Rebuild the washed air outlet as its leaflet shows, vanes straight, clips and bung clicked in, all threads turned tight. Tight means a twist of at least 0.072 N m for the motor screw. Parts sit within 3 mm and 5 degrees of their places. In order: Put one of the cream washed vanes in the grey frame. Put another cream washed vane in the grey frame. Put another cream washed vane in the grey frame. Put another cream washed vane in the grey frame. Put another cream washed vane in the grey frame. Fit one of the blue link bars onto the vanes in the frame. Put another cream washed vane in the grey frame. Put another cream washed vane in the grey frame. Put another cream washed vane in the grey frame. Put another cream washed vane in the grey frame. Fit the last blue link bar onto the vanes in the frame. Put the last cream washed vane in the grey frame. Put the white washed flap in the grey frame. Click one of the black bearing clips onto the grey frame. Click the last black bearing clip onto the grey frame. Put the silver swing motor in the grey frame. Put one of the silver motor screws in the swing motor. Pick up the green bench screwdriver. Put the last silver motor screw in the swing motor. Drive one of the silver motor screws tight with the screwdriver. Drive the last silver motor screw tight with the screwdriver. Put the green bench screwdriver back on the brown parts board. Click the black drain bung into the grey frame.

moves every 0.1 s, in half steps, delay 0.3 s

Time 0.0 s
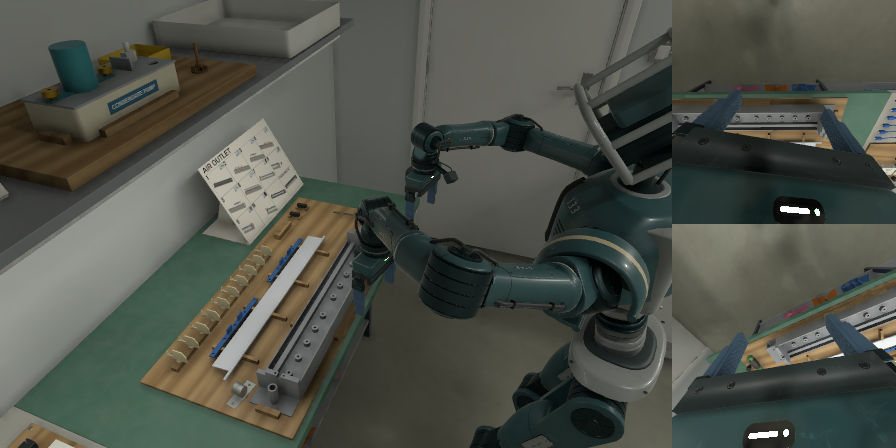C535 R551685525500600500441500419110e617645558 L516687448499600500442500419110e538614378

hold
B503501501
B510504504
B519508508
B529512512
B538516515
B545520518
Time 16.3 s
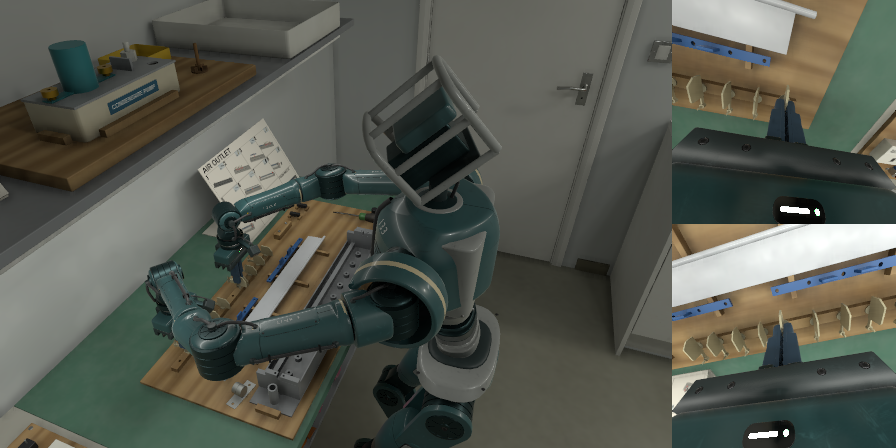C535 R427728509499600500462500408002e492670543 L404728452499600500463499407002e445662392

R612500464 L619500482
R612502464 L619502482e519496457
R612502464 L619502482e516498467
R612502464 L618500483e514500470
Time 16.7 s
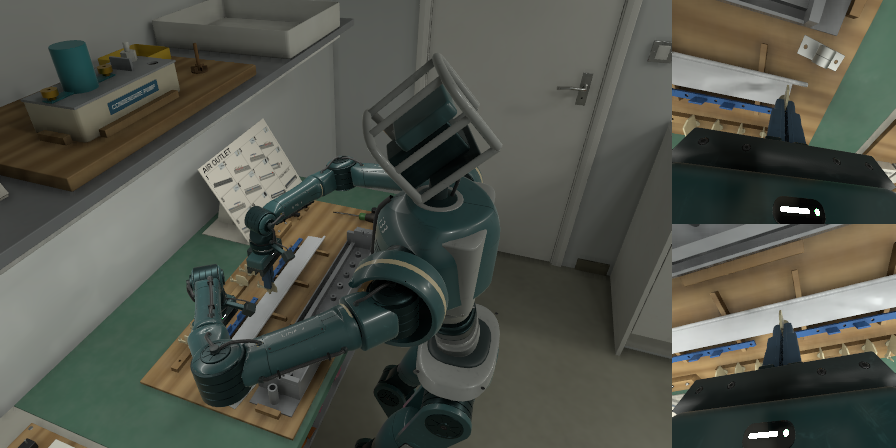C535 R453727501499600500462500408002e501672559 L431728447499600500463499407002e451661376

R602508467 L606508482e510504483
R584520472 L589522485
R556530481 L559530490501500498500
R526532491 L528532495
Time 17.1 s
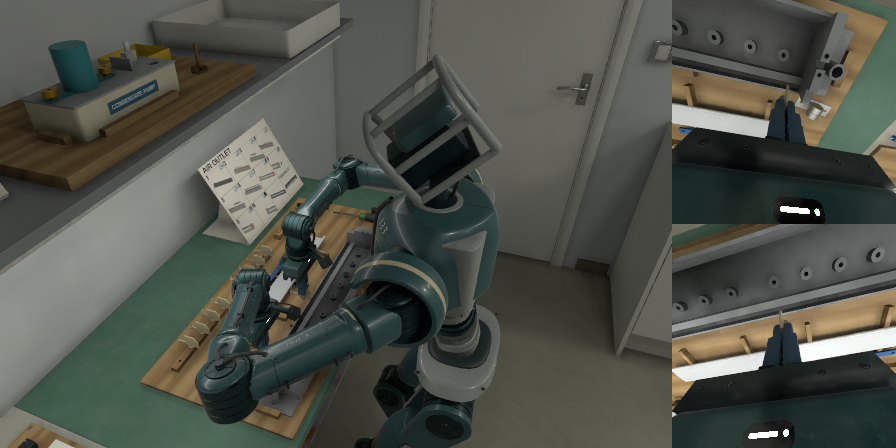C535 R474727495499600500462500408002e505674562 L453728444499600500463500407002e453660371

R510524497 L508524499
L502512501
hold
R498500499500498500500
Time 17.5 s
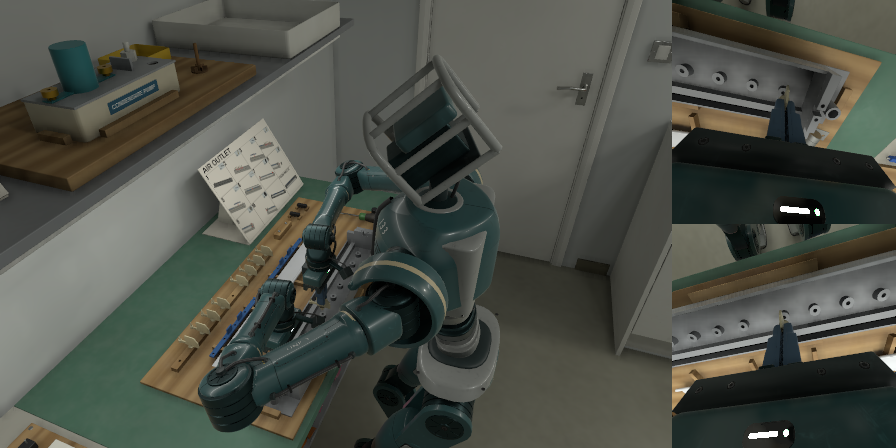C535 R484734491500600500462500408002e506678563 L464734442499600500463500407002e454663369

hold
R500500500
hold
hold
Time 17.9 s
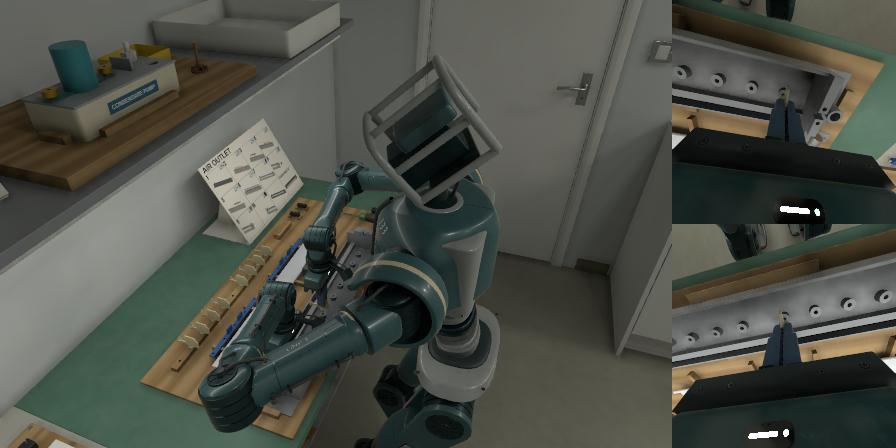C535 R484734491500600500463500407002e507679563 L464735443499600501463500407002e454664369

hold
R500502500 L500502500
R500508500 L500506503498500499500
R499510502500502503500 L500508503
R499510502 L499508502
R500510500 L500508500
R501512498 L500508500
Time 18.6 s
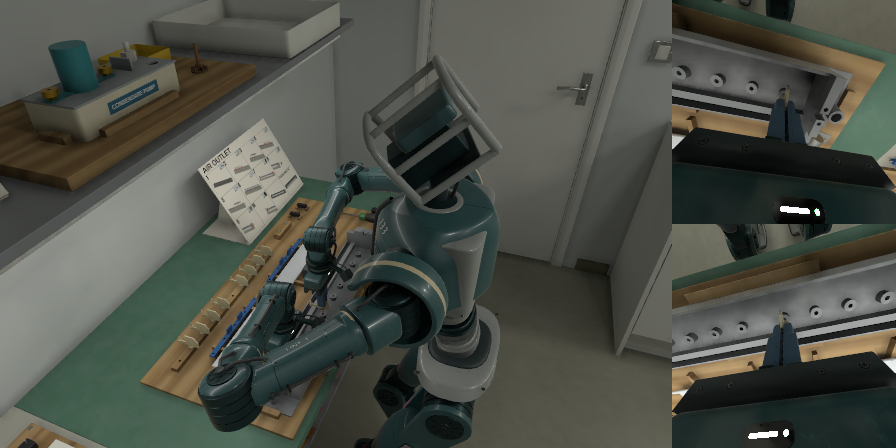C535 R484735491500600500462500407002e507679563 L464736443500600500463500407002e454664370

R500512500 L500508500
R500510500 L500510500
R500510500 L500510500
R500510500 L500508500
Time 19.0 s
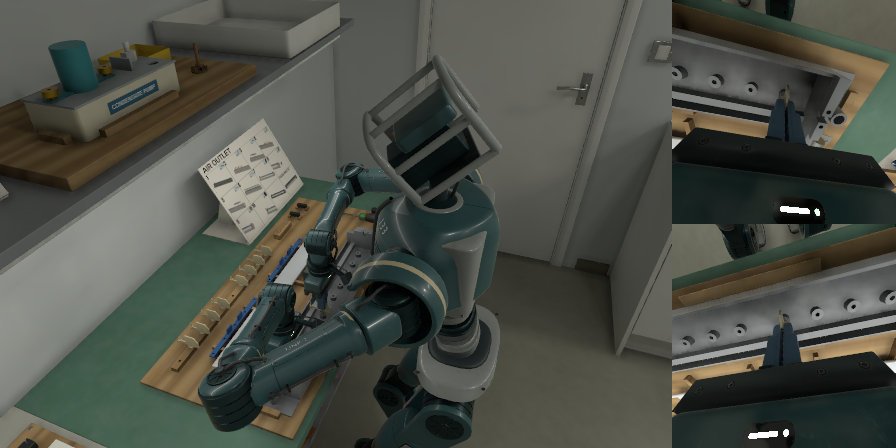C535 R484737491499600500462500408002e507680563 L463737443500600500463500407002e454665371

R500508500 L500506500
R500504500500500500514 L500502500500500500514
hold
L500500500
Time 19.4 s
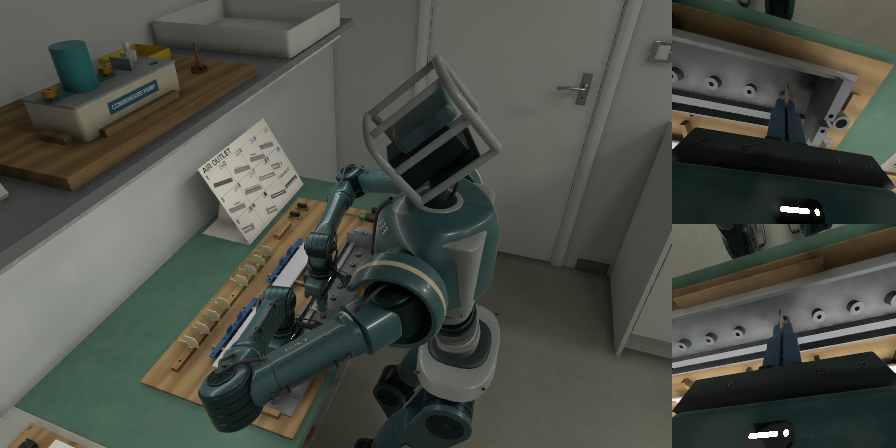C535 R484739491499600500462500408002e507681562 L463739443500600500463500407002e454666371

hold
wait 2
R500476500 L500478500
R495452504 L495456504
R472442515 L471446516
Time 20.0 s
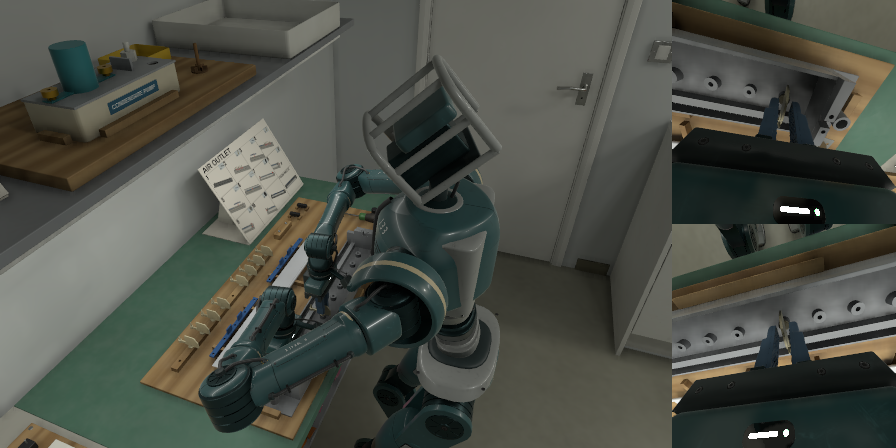C535 R484740491499600500462500408016e507681562 L463739443500600500463500407016e454666371

R447446529500500500503 L446454530500500500503
R418466542 L420472546e478480541
R401488552 L403490556e474490553
R393500556501498498500 L396500559e474494560
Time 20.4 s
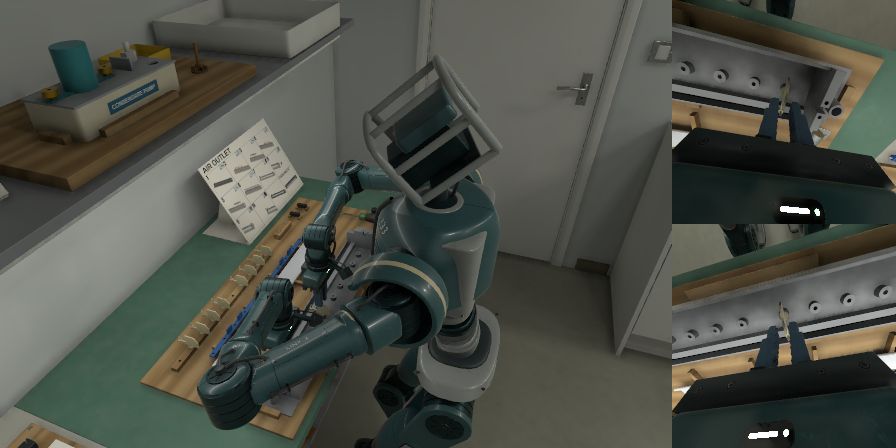C535 R480730493499600500462500408017e506675564 L459730445500600500463500407016e453662372

R393502556 L395502558
R392502555500500500500 L395500558
R392500555 L396500559
R393500556 L395500560
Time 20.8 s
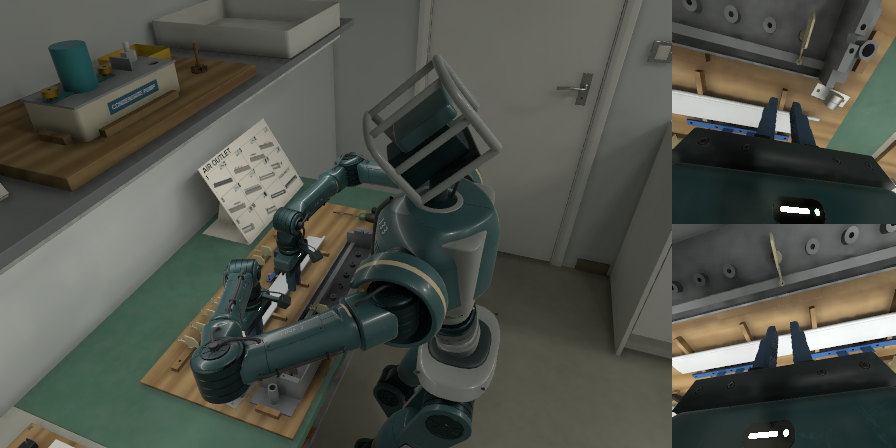C535 R462727503500600500462500407019e505672564 L442728455500600500463500407019e448661382

R394504555 L398502557
R406514548 L409512551e497506584
R423522538 L426522541
R455530525 L455528525
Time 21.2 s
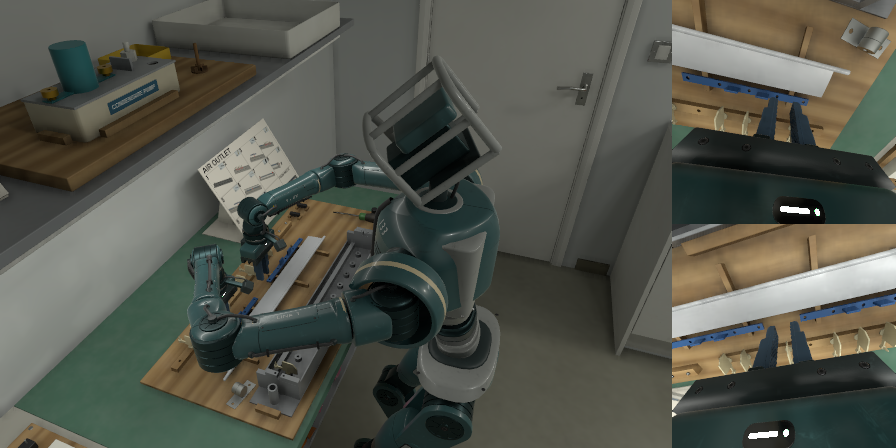C535 R436727517501600500462500407019e498670555 L416728469501600500463500407019e444663403

R481532509 L480530510
R496522502 L494520501
L498508499
hold
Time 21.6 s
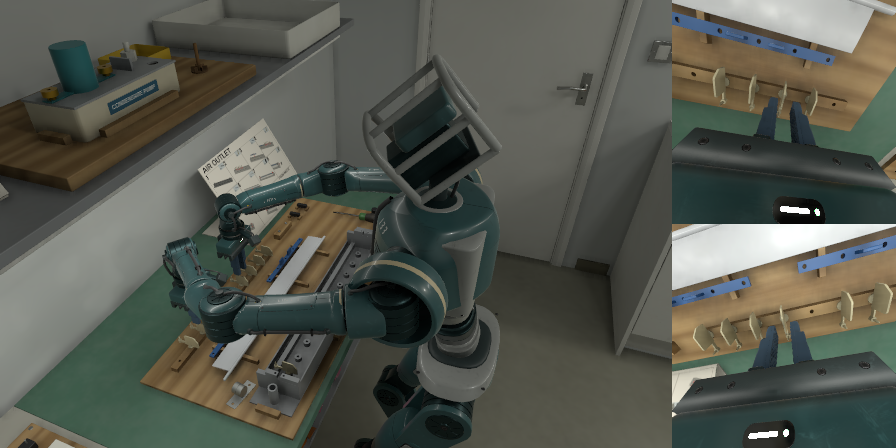C535 R423731523501600500462500407019e494670546 L404732476501600500463500407019e444664414

hold
hold
R500510500 L503512500502500501500
R500520500 L503522500
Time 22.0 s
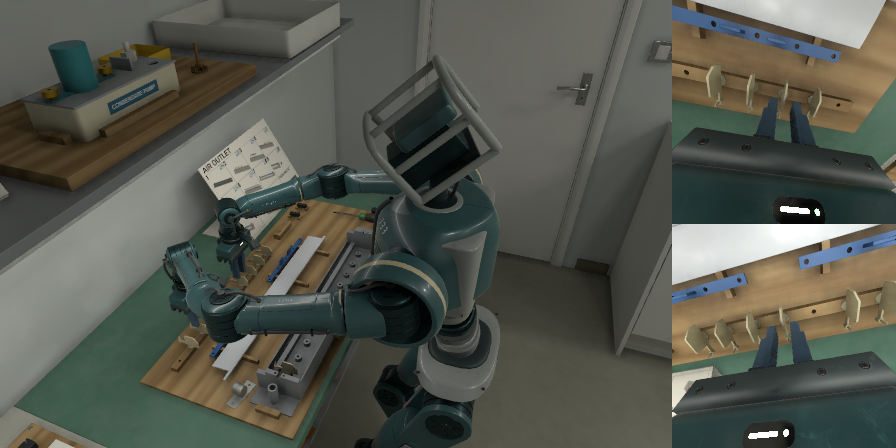C535 R422734524500600500462500407019e494671546 L403734477500600500463500407019e444666415

R500524500 L500526500
R500522500 L499520502
R500518500 L500516500
R500512500 L500512500
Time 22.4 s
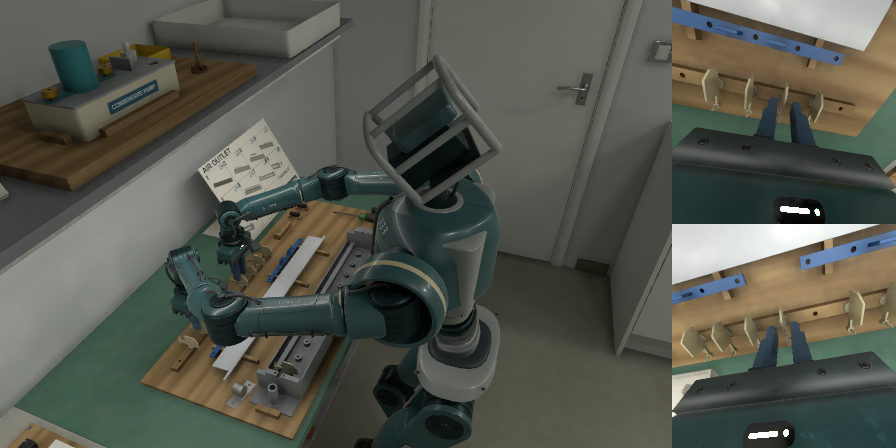C535 R422737524500600500462500407019e494673545 L403738477499600501463500407019e444668415

L500508500
R500502500
hold
R500500500499500502481 L500498500500500500481
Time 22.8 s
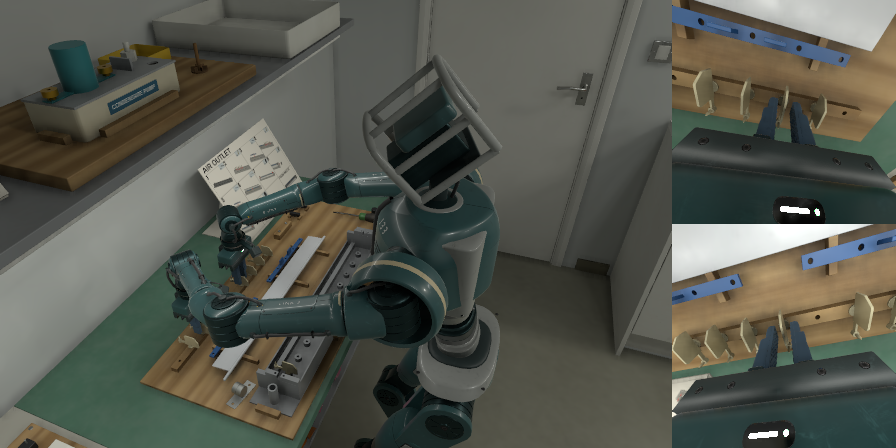C535 R422740524500600500462500407019e494674544 L403741477500600501463500407019e445669415

hold
hold
hold
hold
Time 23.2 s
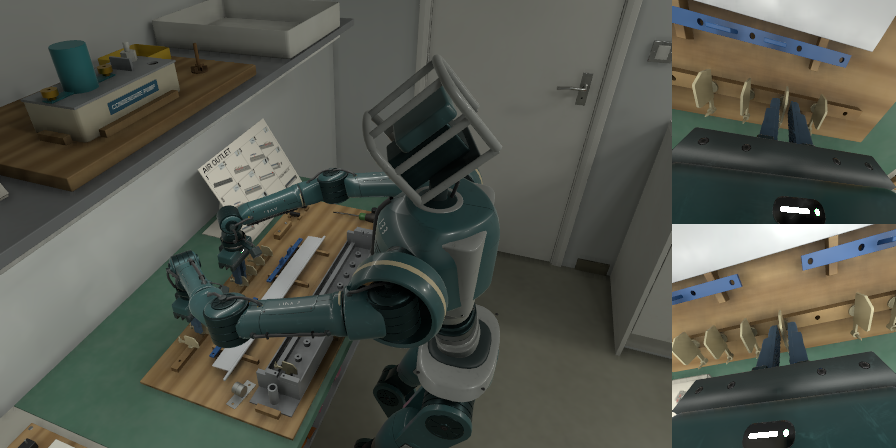C535 R422740524499600500462500407008e494674544 L403741477499600501463500407009e445669416

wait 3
R500488500 L500488500
R501476498 L500472500
R504466498 L502452501
R515464493 L510444497
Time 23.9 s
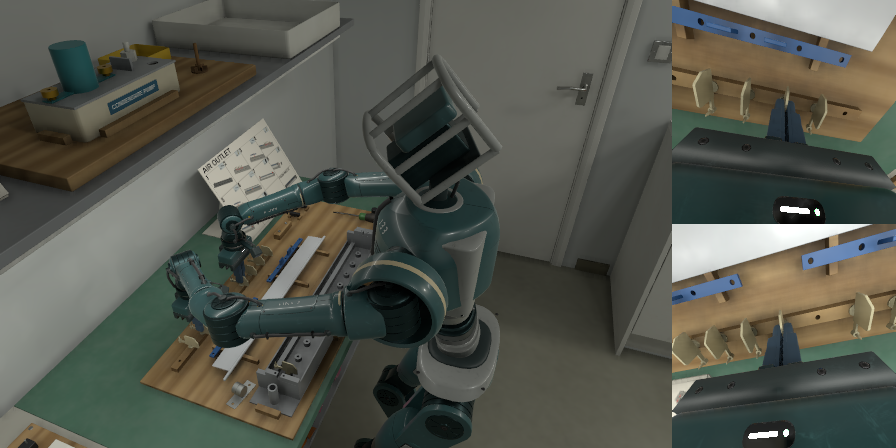C535 R422740524499600500462499407002e494674545 L403741477499600501463500407002e445669415

R544470483 L538450485e495464455
R575480470501500498500 L573468474
R594488464 L598484467
R597488461 L607496464
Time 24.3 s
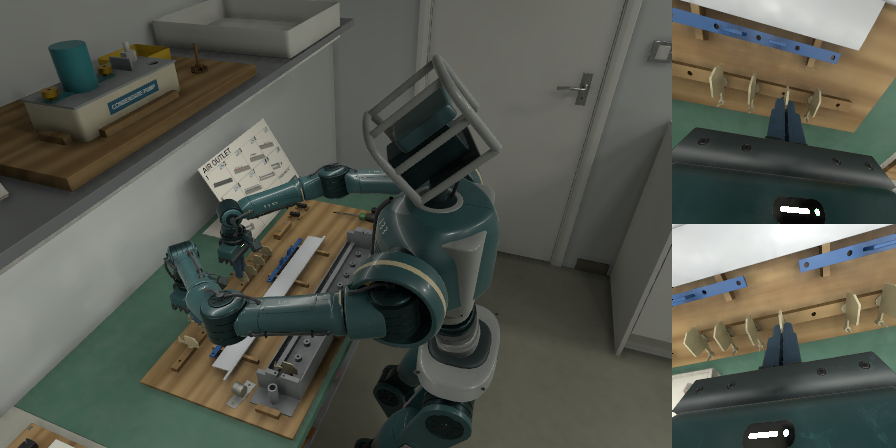C535 R424734523499600500462499407002e495671548 L404732477499600501463500407002e444665413

R597488461e534510542 L613502463
R597488461 L614502461
R598488462 L614502461498500499500
R600490461 L614504461e510500463
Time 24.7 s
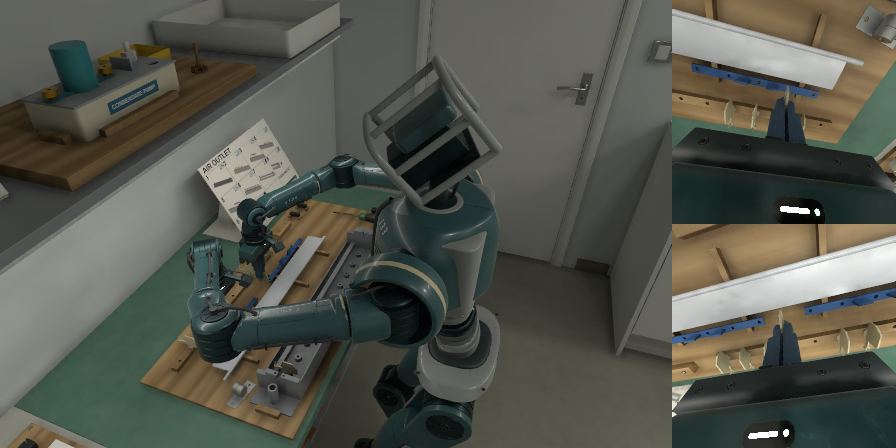C535 R444730515499600501462500407002e504672562 L426727469498600501463500407002e445661395

R598490459 L614502461e509498467
R595488460 L610504463e507502473
R590488464 L592518468e506514485
R579490468 L569532476e503520495
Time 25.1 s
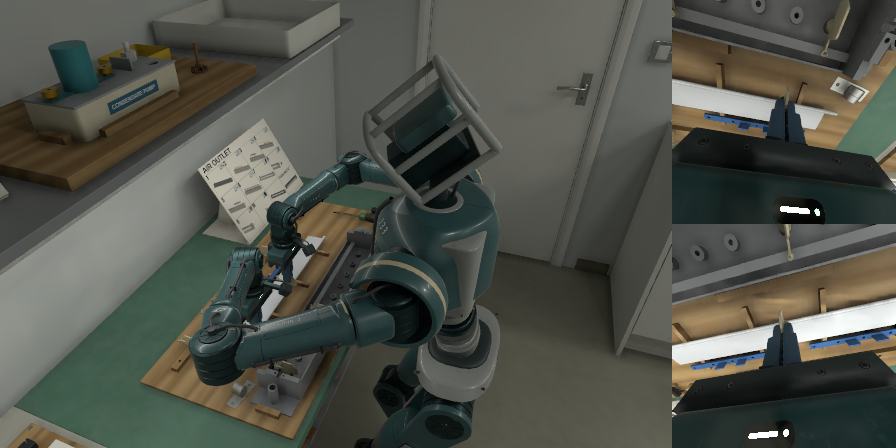C535 R465727506499600500462500407002e509673568 L450727461498600500463500407002e447661386

R558494478 L541536488
R536498484 L518532496
R517498493 L503518500
L500508500
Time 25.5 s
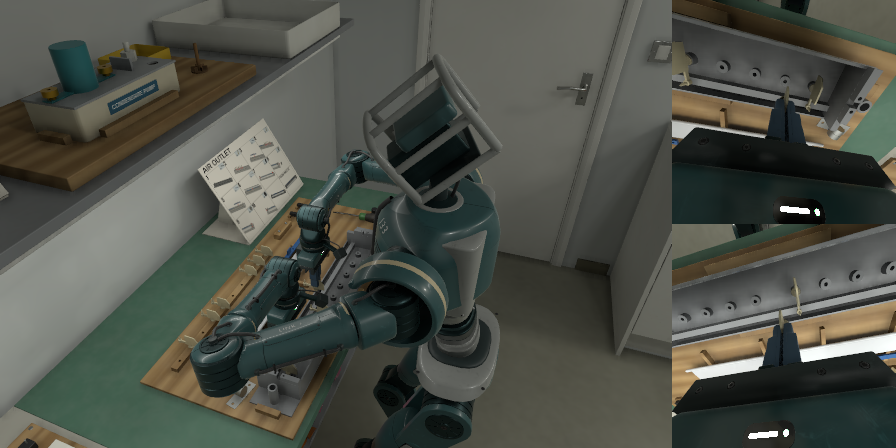C535 R481725500499600500462500407002e510673569 L466731456499600500463500407002e448663384

R500500500
hold
hold
hold
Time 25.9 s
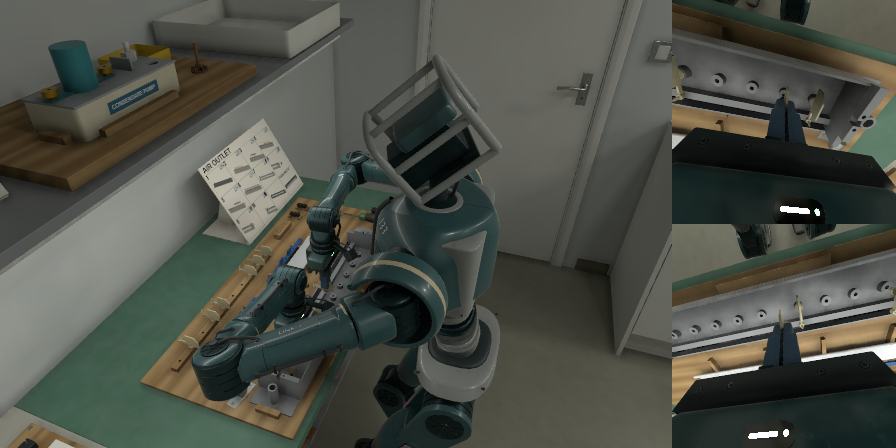C535 R486724498500600500462500407002e510674569 L469735455499600500463500407002e448666384

hold
L500502500
L501506498500500497500
L501510498
L500510500
L500512500
L500512500
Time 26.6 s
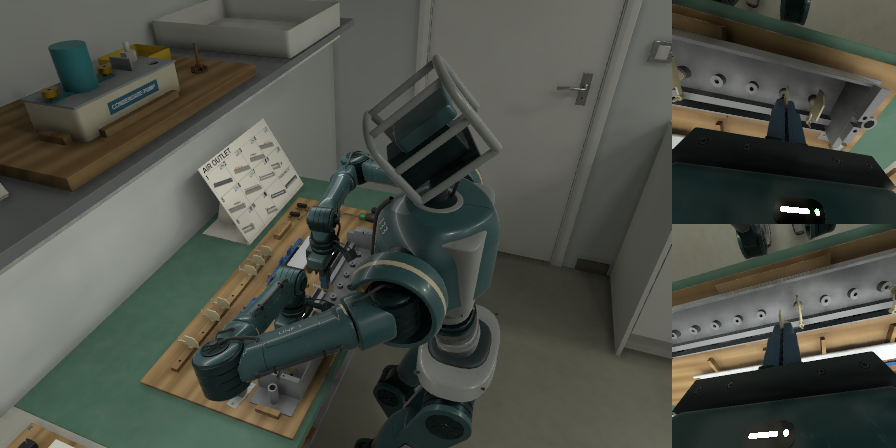C535 R486724498500600500462500407002e510674569 L469736455500600500463500407002e448666384

L500510500
L500510500
L500508500
hold
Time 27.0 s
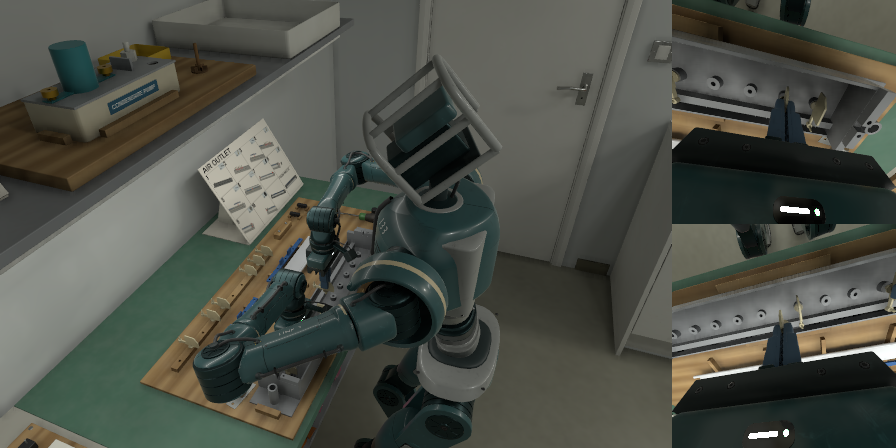C535 R486724498500600500462500407002e510674569 L469738455500600500463500407002e448668384

L500502500500500500514
hold
hold
hold
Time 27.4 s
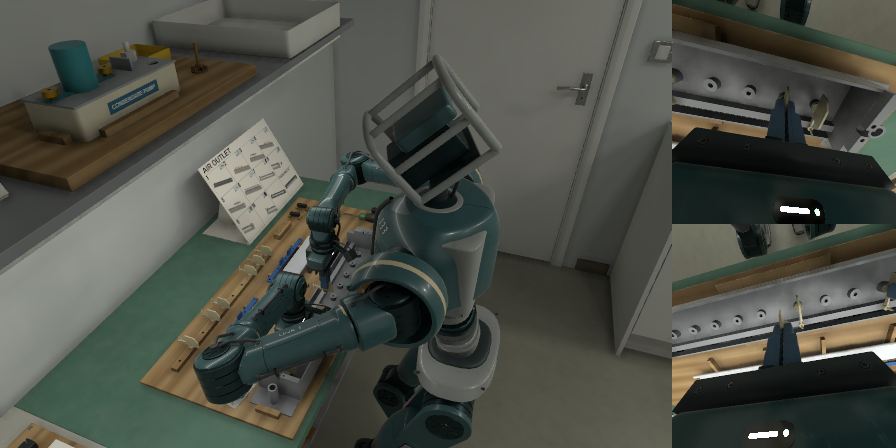C535 R486724498500600500462500407002e510674569 L469740455500600500463500407002e448668385

hold
hold
L500474500
L496450502
L475442514
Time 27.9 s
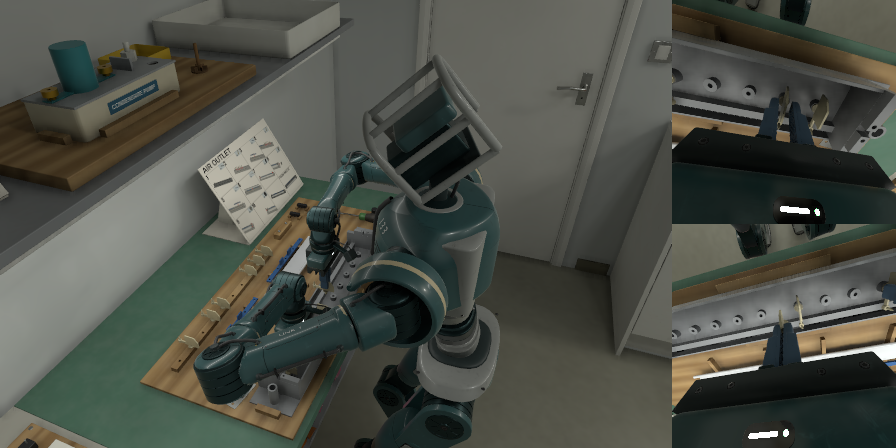C535 R486724498500600500462500407002e510674569 L469740455500600500463500407016e448668385

L449448527499500502503
L421468545e488474533
L402488555e487482542
L394498559
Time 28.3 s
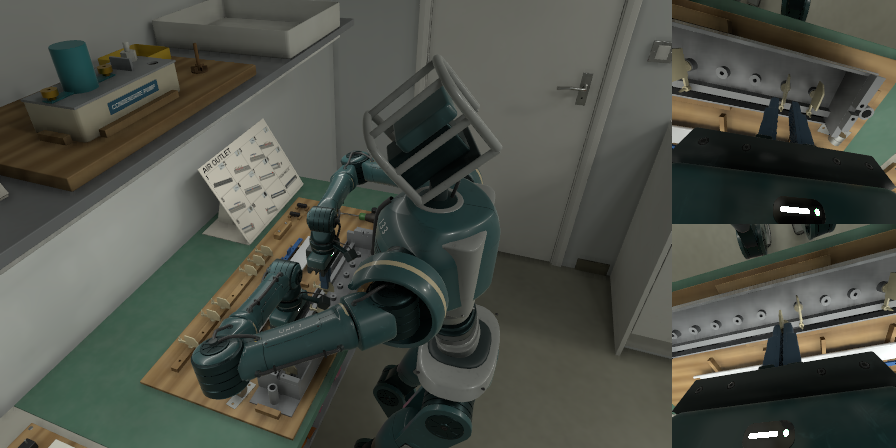C535 R486724498500600500462500407002e510674569 L463729458500600500463500407016e447663385

R498500496 L394500559
R494502481 L394502559
R484502461 L394500559
R473504434 L391500560e497504576
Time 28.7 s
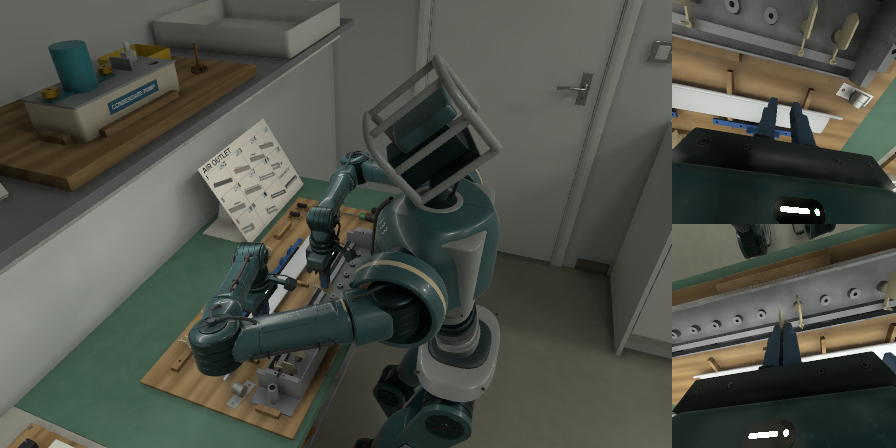C535 R486724498500600500462500407002e510674569 L444727468500600500463500407019e445660393

R468510421500498500500 L395504558e500500586
R475530433 L409516551
R484546457 L426526541
R492544480 L457532526
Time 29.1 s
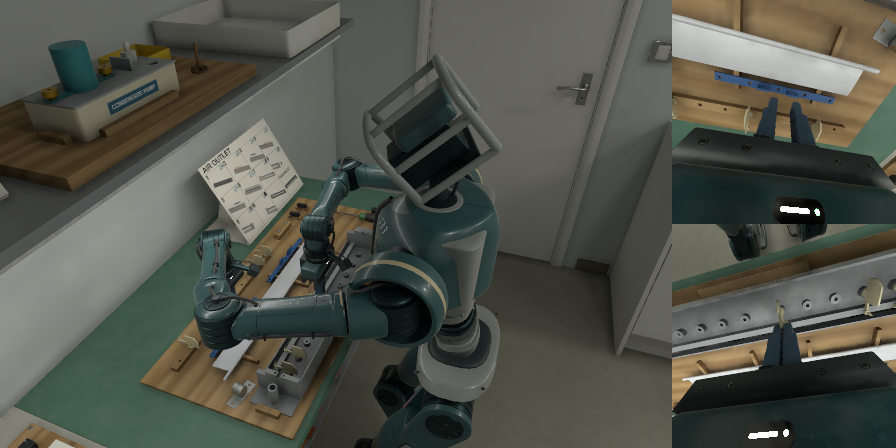C535 R481725485500600501463501407002e501675557 L419727482501600499463500407019e444662413

R496534495 L483532510
R500518497 L494522501
hold
L500502500
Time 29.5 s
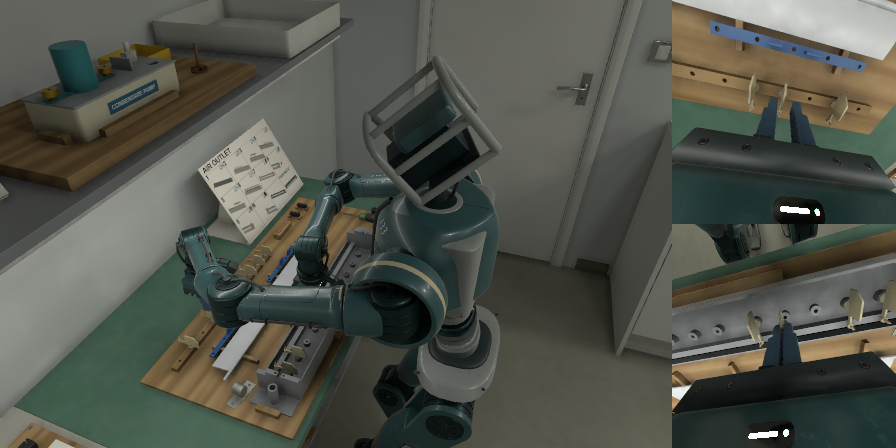C535 R479733479500600501463501407002e499679551 L409732488500600500463500407019e445665424

hold
hold
hold
hold
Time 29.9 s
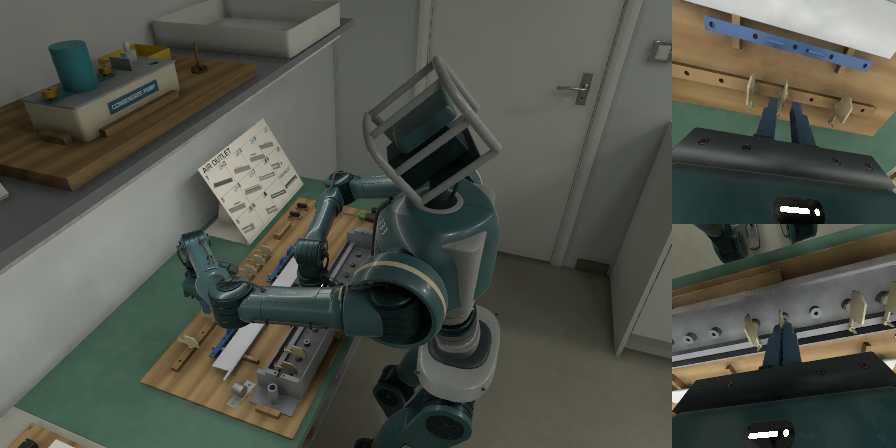C535 R479735479500600500463500407002e499680551 L408734488500600500463500407019e446666424

R499502502 L500504500
R499506502500502500500 L500508500502500501500
R499510502 L499510502
R499510502 L500512500
R500508500 L502512501
R500508500 L500512500
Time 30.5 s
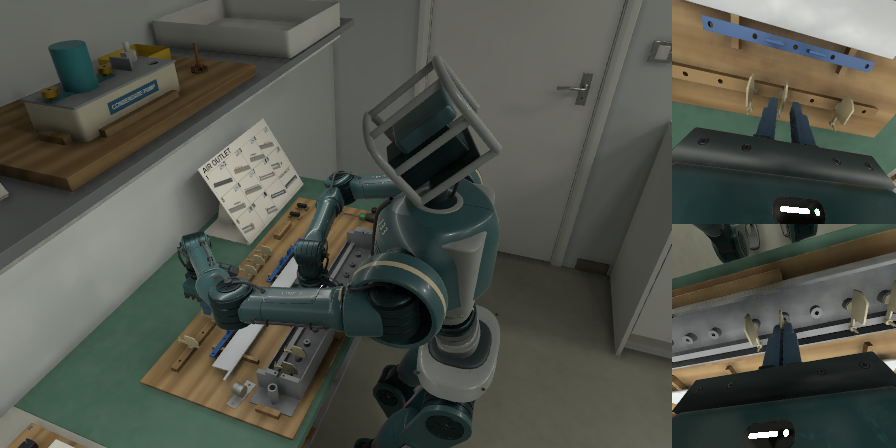C535 R479736479500600500462500407002e499680551 L408735488499600500463500407019e446667424

R500510500 L499510502
R500512500 L499512502
R500510500 L500512500
R500508500 L500512500
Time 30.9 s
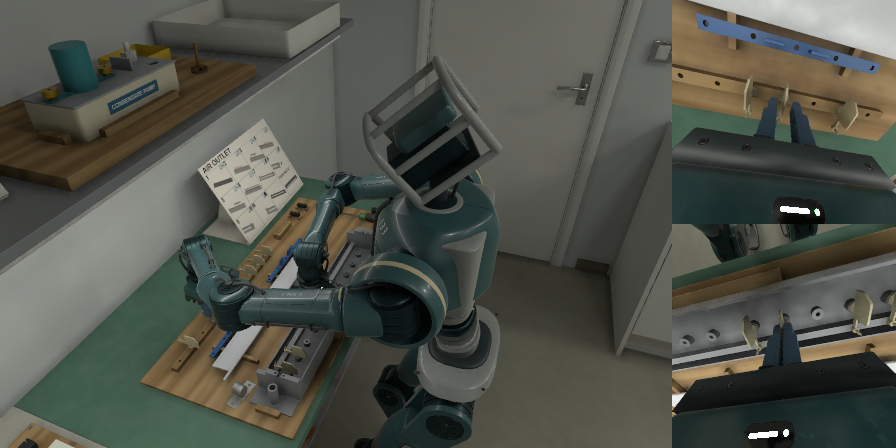C535 R478737479500600500462500407002e499681551 L408738488499600500463500407019e446668424

R500508500 L500508500
hold
L500500500
R502502501500500500514 L500500500500500500481
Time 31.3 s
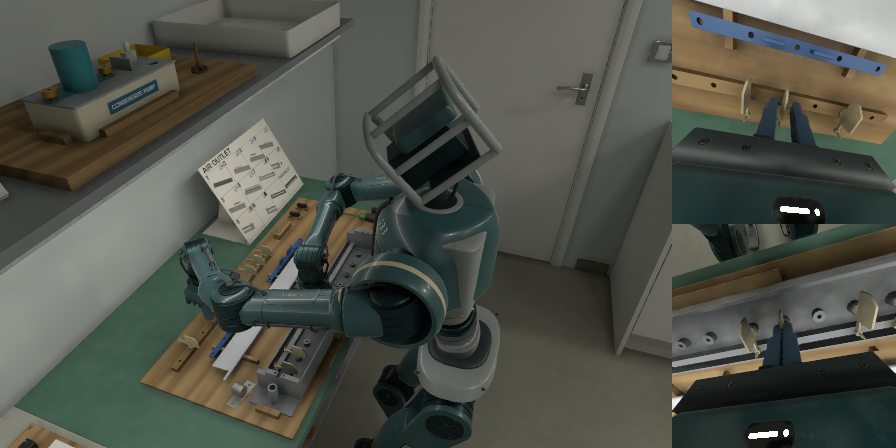C535 R478740479500600500462500407002e500682551 L408740488499600500463500407019e446670425

hold
hold
hold
hold
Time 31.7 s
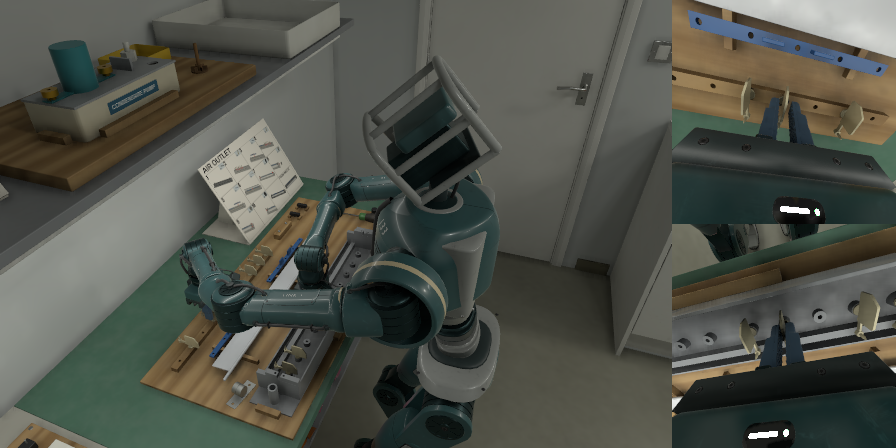C535 R479740479500600500462500407012e500682551 L408740488499600500463500407011e446670425

hold
R499476502 L500488500
R498454503500502500500 L500472500
R492438519500514500500 L501452498
R484438540500528500503 L509444491e491464481
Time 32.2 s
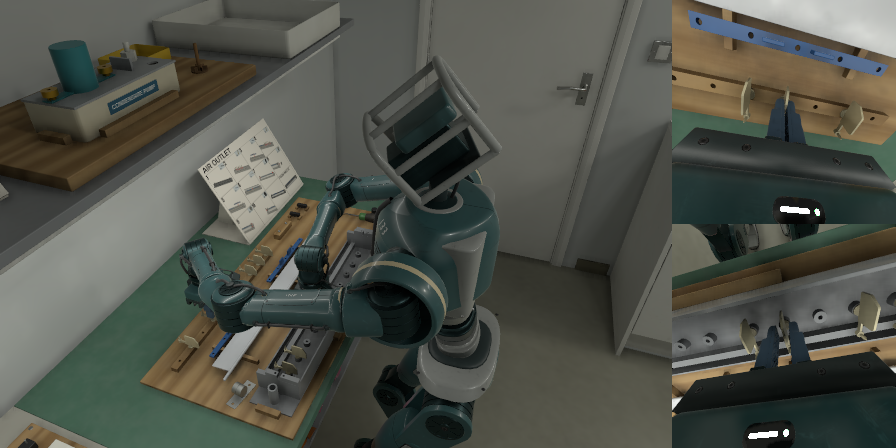C535 R479740479500600500462500407016e500682551 L408740488499600500463500407002e446670425

R470458569500546500500 L537456470
R460484594500562500500 L567476447
R454498605500572500500 L586492431
R456500606500572500500 L593496429500498497500
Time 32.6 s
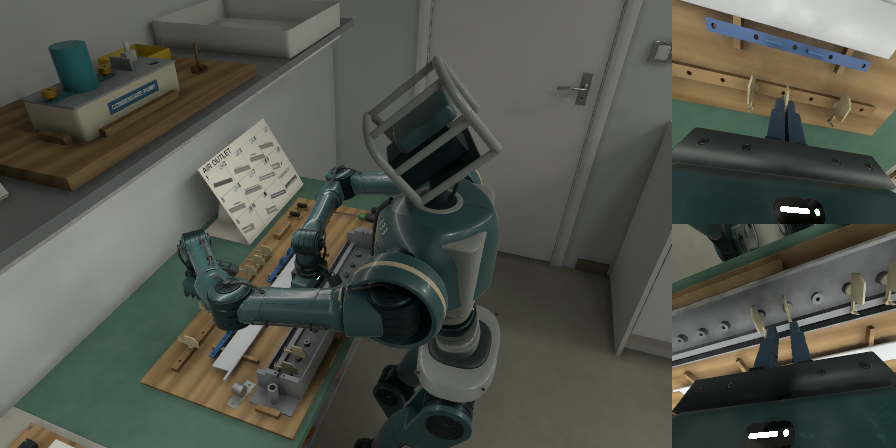C535 R477728484499600500453500412019e500676555 L409731488499600500463500407002e445665422

R456500606500572500500 L600500436e505492420
R456502606500572500500 L606502448500500497500
R456502606502572501500 L613502466
R454500605502572501500 L617502481
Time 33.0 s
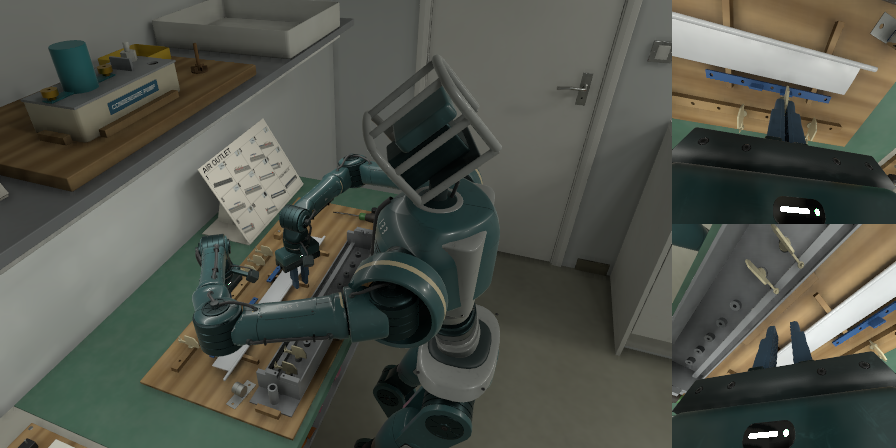C535 R468726505500600500416500445019e509675567 L425728475498600501463500407002e444662402

R454500605500570500500 L621500493
R458506600500566500500 L618502501e496504522
R466528579502552501500 L601512503e495506531
R478548551502536501500 L579524503
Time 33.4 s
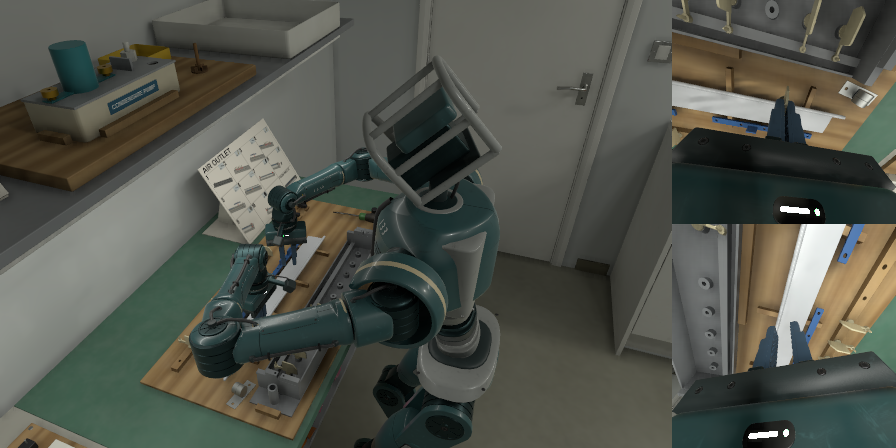C535 R458726528500600500400500497019e517674575 L449728467499600501463500407002e445662393

R490550525502518501500 L549530501500500497500
R495538507 L522530501
R498522499 L506520499
hold
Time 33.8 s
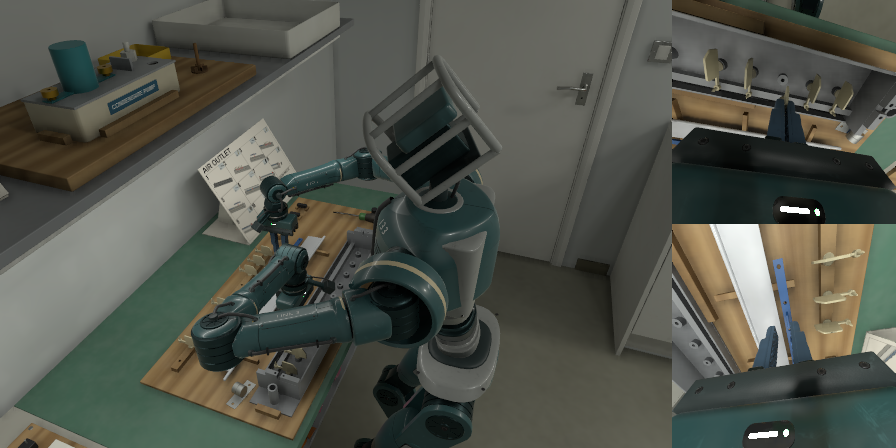C535 R451733546500600500407500538019e519676576 L472731467499600500463500407002e444665399

hold
hold
hold
hold
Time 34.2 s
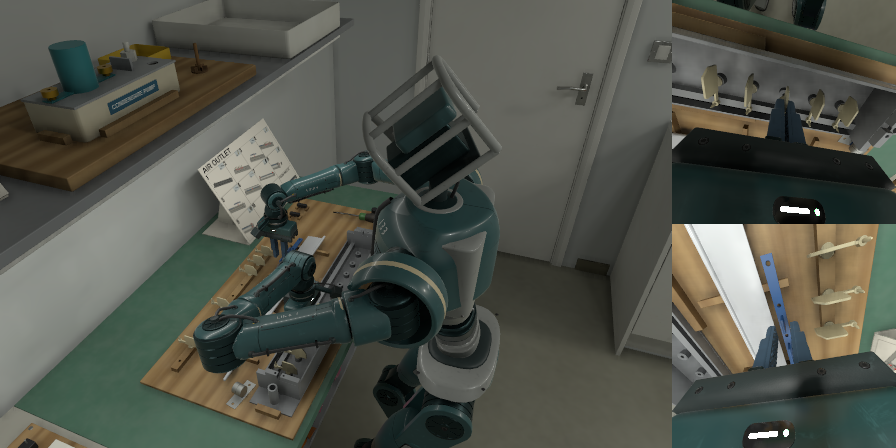C535 R450737546499600501407499538019e519677575 L473735467500600500463500407002e445667399

hold
R500502500 L500502500
R501506498498500499500 L500506500
R501510498 L502508501
R500510500 L502508501
R500510500 L500508500
R500510500 L500510500
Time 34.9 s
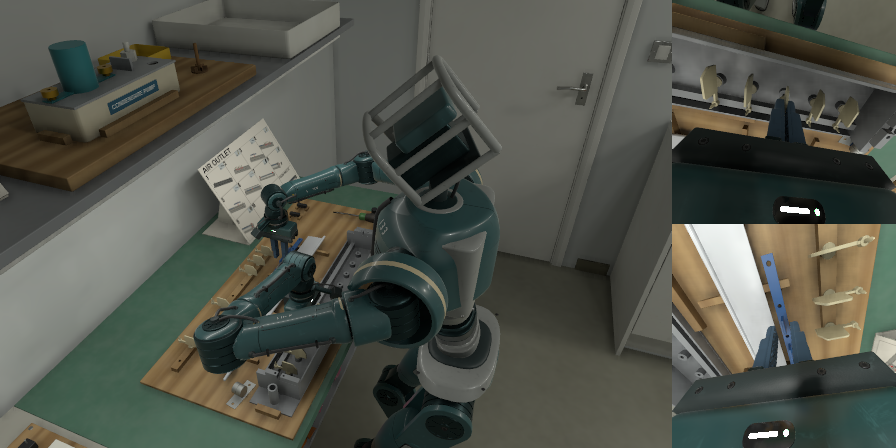C535 R450737546500600500407500538019e519678575 L473736467500600500463500407002e445667399

R500512500 L501510498
R500512500 L501510498
R501510498 L500512500500500500500
R500498500 L500498500
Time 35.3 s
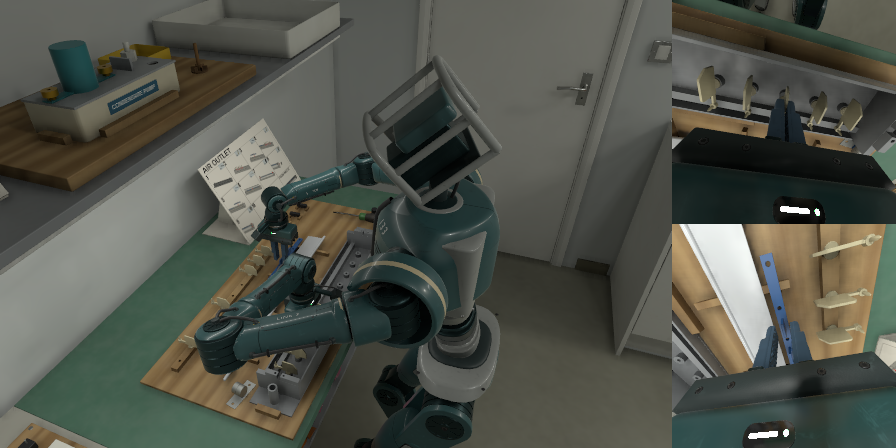C535 R450740546500600500407500538019e519679575 L474737467500600500463500407002e445668399

hold
hold
hold
hold
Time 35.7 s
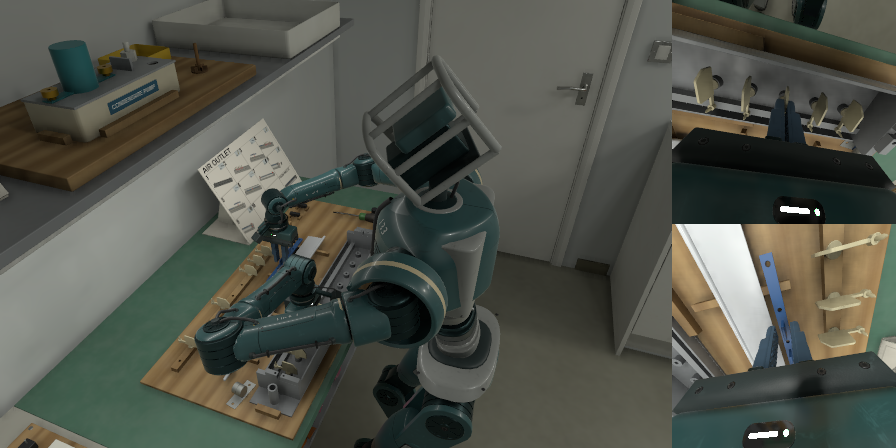C535 R450740546500600500407500538019e519679575 L473737467500600500463500407002e445669399

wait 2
R500504500
R500508500
R501510498 L502500501
R500508500
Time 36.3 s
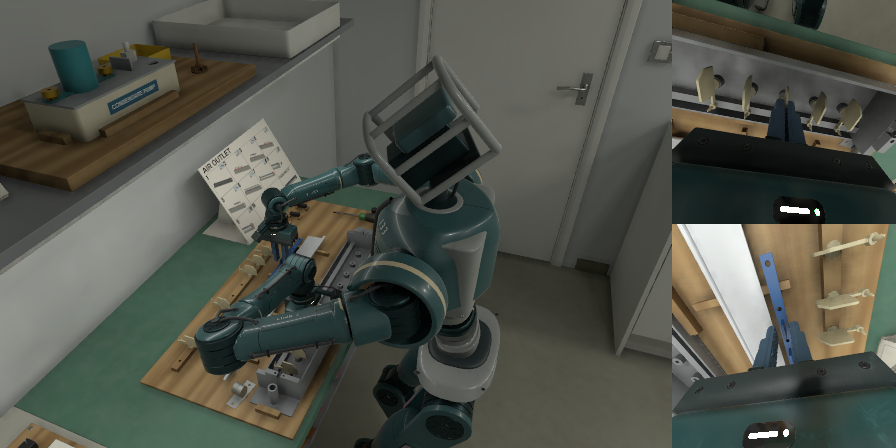C535 R450740546500600500407500538019e519679575 L474737467500600500463500407002e445668399

R500504500
R500502500
R500500500499500502481
R500500500
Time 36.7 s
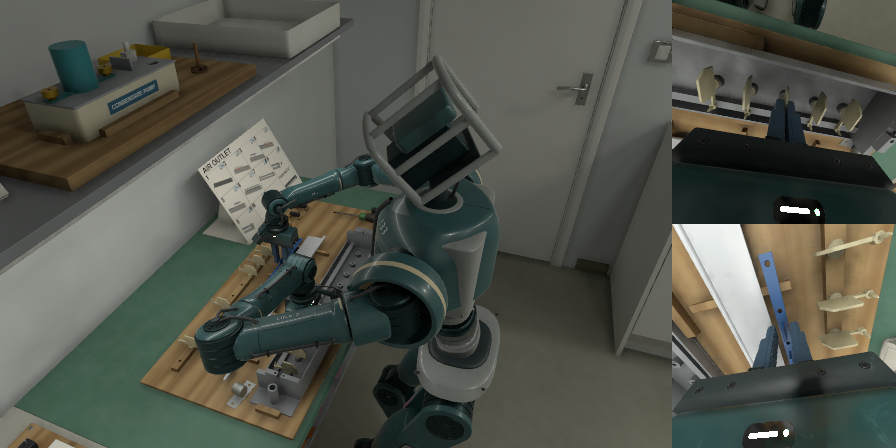C535 R450742546500600500407500538019e519680575 L474737467500600500463500407002e445668399

hold
hold
hold
hold
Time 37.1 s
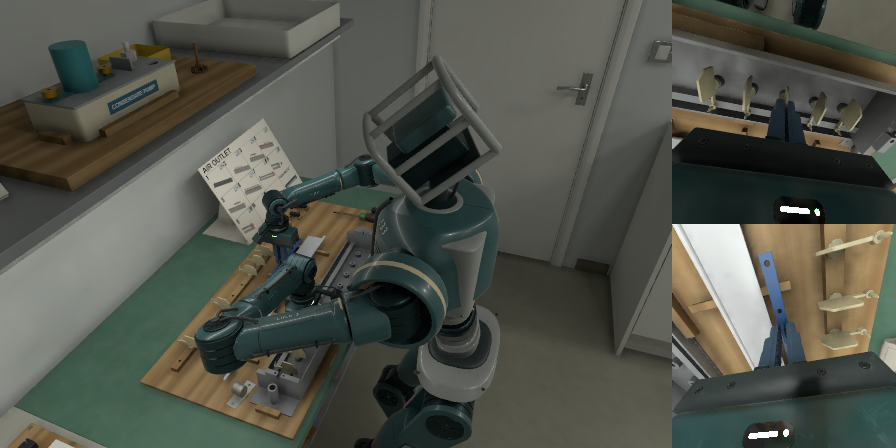C535 R450742546499600499407499538004e520680575 L474737467500600500463500407002e445668400

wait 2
L500502500
hold
L501504498
L501508498
L501512498
L500514500
L500510500
L500506500
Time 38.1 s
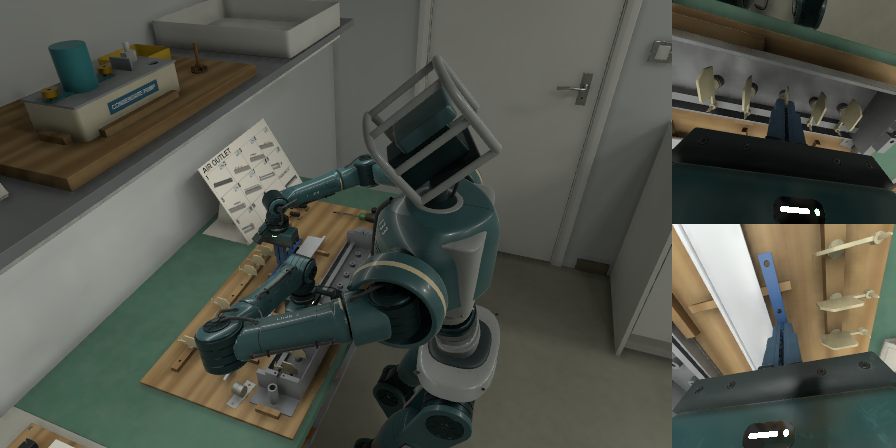C535 R450742546499600499407499538003e520680575 L474737467499600500463500407002e445668399

L502502501500500500514
hold
hold
hold
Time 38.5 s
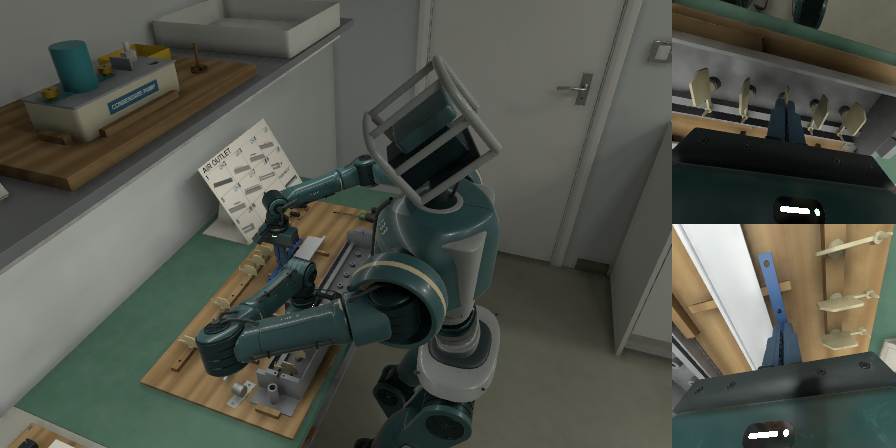C535 R450742546499600499407499538003e520680575 L474740467500600500463500407002e445670399

hold
hold
R500480500 L498478499
R500458497 L494454498
R502440484 L474442491
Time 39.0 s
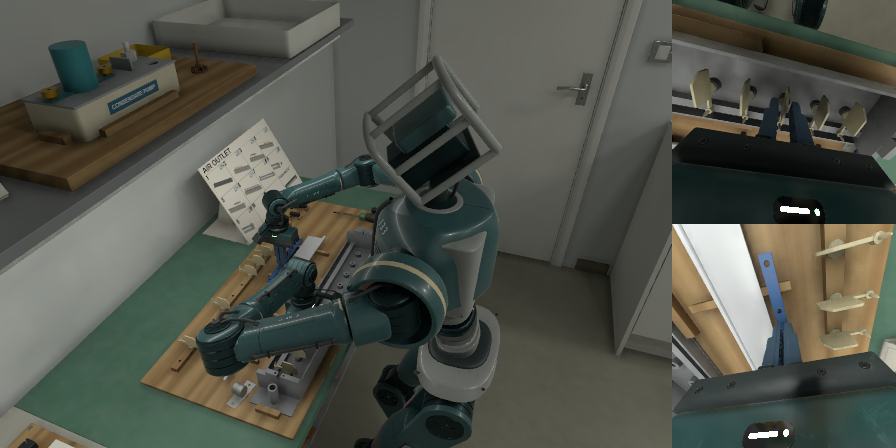C535 R450742546499600499407499538003e520680575 L474740467500600500463500407016e445670400

R506436467 L450446487500500500503
R511454437501500498500 L420466477
R514482409 L398488471
R514498394 L388500467e512488452
